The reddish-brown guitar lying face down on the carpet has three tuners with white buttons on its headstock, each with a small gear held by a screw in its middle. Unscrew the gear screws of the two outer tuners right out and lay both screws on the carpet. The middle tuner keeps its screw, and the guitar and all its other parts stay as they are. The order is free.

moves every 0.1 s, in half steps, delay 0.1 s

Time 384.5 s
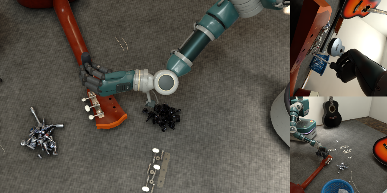C562 R475716380421515559439482423017t503529623i521560625m503562626r487564623l472559610e581672421

R507518496499490498500
R509518495499494498500
hold
hold
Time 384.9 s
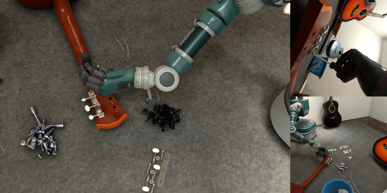C562 R475716380419514556442482421017t503529623i521560625m503562626r487564623l472559610e581671422

R506520494501494497500
R507520496501492497500
R507520496499488498500
R509520495499486498500
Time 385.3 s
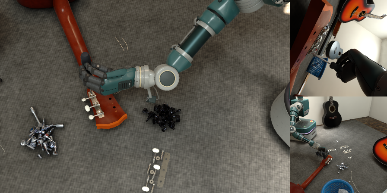C562 R475716380416514553445482418017t503529623i521560625m503562626r487564623l472559610e581670423

R510522497501484497500
R509522495499484498500
R508522498499484498500
R508522498499482498500
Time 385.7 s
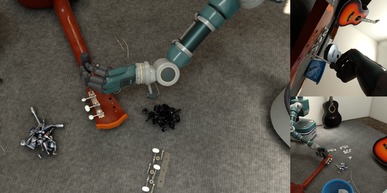C562 R475716380412513545453481414017t503529623i521560625m503562626r486564623l472559610e582668425

R510522497499482498500
R510520497500482500500
R510520497500484500500
R511522499499484498500
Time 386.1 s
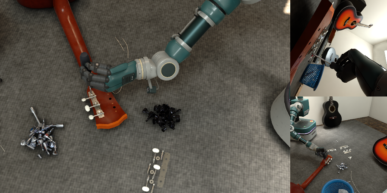C562 R475716380407511536463480410017t503529623i521560625m503562626r486564623l472559610e582666427

R511520499499482498500
R508520498499482498500
R508522498499482498500
R509522500499484498500
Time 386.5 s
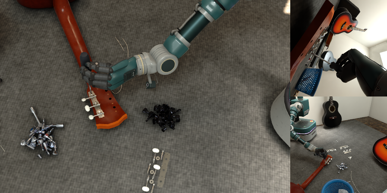C562 R475716380404510525473478406017t503529623i521560625m503562626r486564623l472559610e582664429

R511520499500484500500
R508520498502484499500
hold
hold
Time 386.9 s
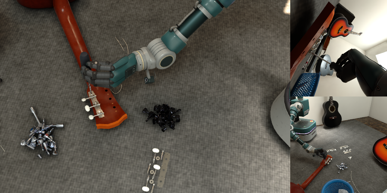C562 R475716381402509517482478404018t503529623i521560625m503562626r486564623l472558609e581663429

hold
R510520497500494496500
R509520500500490496500
R509520500499486498500
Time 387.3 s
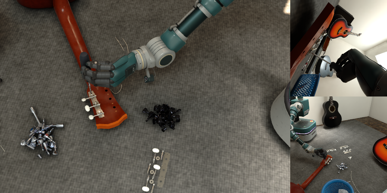C562 R475716381401509514484477404018t503529623i521560625m503562626r487564623l472558609e581663429

R509518500500482500500
R507518501499480498500
R507518501499478498500
R507518501500478500500
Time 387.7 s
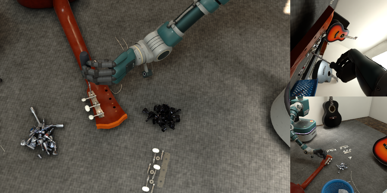C562 R475716381400507499499476403018t504529623i521560625m503562626r487563623l472558609e580662429

R506518499500476500500
R504518500500476500500
R506518499500478500500
R506516499500480500500
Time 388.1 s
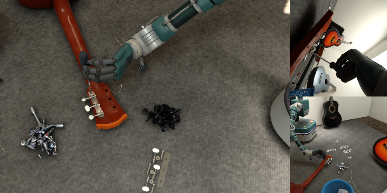C562 R475716381401505486513475404018t504529623i521560625m503562626r487563623l472558609e578663425

R508516498502484499500
R507516496502490499500
hold
hold
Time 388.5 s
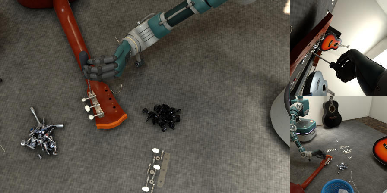C562 R475716382402504479520475405018t504529623i521560625m503562626r487563623l472558609e577664423

hold
R507510496
R505504497
R504496500
R504490500
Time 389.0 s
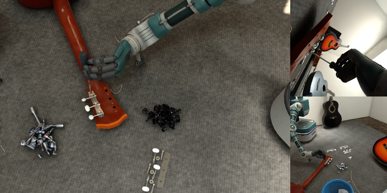C562 R475716382402505479520475405018t505528623i521560625m503562626r487563623l473558609e577663424

R503484501
R499480503
R501486502t510543479i499478490r501495498
hold
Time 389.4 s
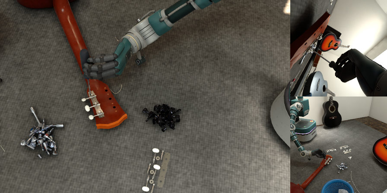C562 R475714382403505478520475405018t508528624i521561625m503562626r487561622l473557609e577660426

Rt509543479
hold
R500498500t508539482i497481492m501489495r500495498
R499498498504498498500t507535486i497484493m501490496r500496499
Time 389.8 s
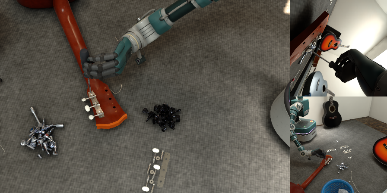C562 R475713382403505478520475405018t507528624i523560625m504562626r488562622l473558609e577660426

R496498497507498496500t506532488i497486494m501491496l501499500
R495496496509498495500t505529490i499486495m500492497r500497499
R497496495509500495500t504527491i499487495
R495498496509500495500t504526491l501500500
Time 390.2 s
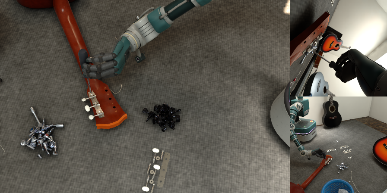C562 R474714381403509478520479404019t506528624i521561625m504562626r487562622l473557609e576658427

R496498497507498496500t503525492i499488496m501492497
Rt503524492r501497499
R500498500502500499500m501493497
Rt503523493i499489496
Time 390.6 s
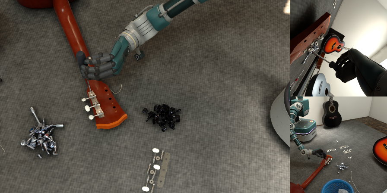C562 R474714381403512477520483404019t506528623i521561625m504562626r487563622l474558609e576657428

Rr500498499
hold
hold
hold
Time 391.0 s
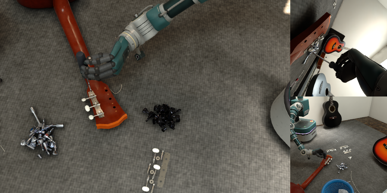C562 R474714381403512478520483404019t505528623i521561625m505562626r487563622l474558609e576657428

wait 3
Rt502523493i499490497m500494498r500498500l501499499
hold
hold
R501498497499510498500r500497499l501500500
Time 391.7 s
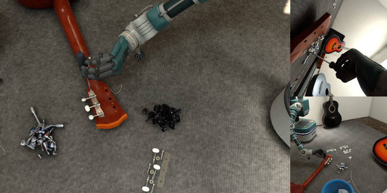C562 R474714381403512478520483404019t504528623i521561625m504563626r487564623l474558609e576657428

R500498496501522497500
R502496495503536496500e511490521
R502496495503546494500l499500500
R501498493504550491500
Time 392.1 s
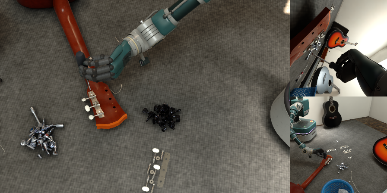C562 R473713381401515501497483401019t504528623i521560625m504563626r487564623l475559609e579655432

R501500493504548491500
R501500493504548491500e517538493
R501500493505552493500
R501500493505554493500
